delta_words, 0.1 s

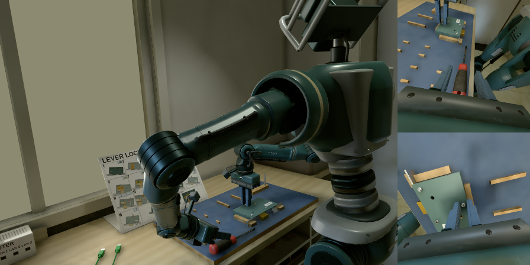R 152 496 1073, 0 100 0, -63 0 78, 16. L 33 473 821, 67 49 56, 64 0 -77, 50. Base. Camera 550, -1 19 98, 100 7 0

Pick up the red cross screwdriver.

R right 0 ccw 1 open 7 L right 0 B500500500
